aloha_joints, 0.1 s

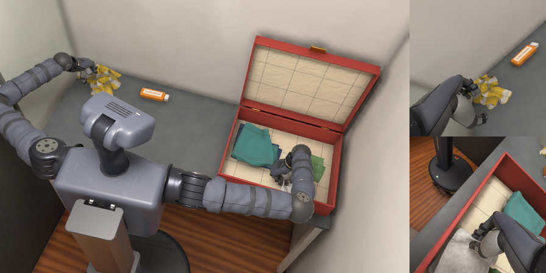R joints 31 83 -55 83 101 -66 -92, 375 -559 45, -5 -40 -91, 8 91 -41, 4, tips 17 32 125, 22 50 126, 4 51 125, -13 48 122, -27 49 109. L joints 75 63 -82 88 72 -48 19, 620 358 162, 0 0 -100, -98 19 0, 47, tips 15 -16 124, 21 -78 125, 4 -78 125, -13 -78 121, -28 -80 109. Torso joints 734. Base. Camera -425 -290 1484, 55 6 -83, 20 -98 7
[1.300, 1.094, -1.432, 1.542, 1.250, -0.841, 0.338, 0.49, 0.015, -0.016, 0.124, 0.021, -0.078, 0.125, 0.004, -0.078, 0.125, -0.013, -0.078, 0.121, -0.028, -0.080, 0.109, 0.541, 1.454, -0.956, 1.455, 1.762, -1.158, -1.603, 0.04, 0.017, 0.032, 0.125, 0.022, 0.050, 0.126, 0.004, 0.051, 0.125, -0.013, 0.048, 0.122, -0.027, 0.049, 0.109, 0.734, 0.000, 0.000, 0.000]

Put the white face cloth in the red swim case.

[1.300, 1.094, -1.432, 1.542, 1.250, -0.841, 0.338, 0.49, 0.015, -0.016, 0.124, 0.021, -0.078, 0.125, 0.004, -0.078, 0.125, -0.013, -0.078, 0.121, -0.027, -0.080, 0.109, 0.540, 1.458, -0.956, 1.460, 1.762, -1.157, -1.600, 0.00, 0.015, 0.040, 0.122, 0.021, 0.057, 0.126, 0.004, 0.060, 0.125, -0.013, 0.060, 0.122, -0.029, 0.064, 0.110, 0.734, 0.000, 0.000, 0.000]
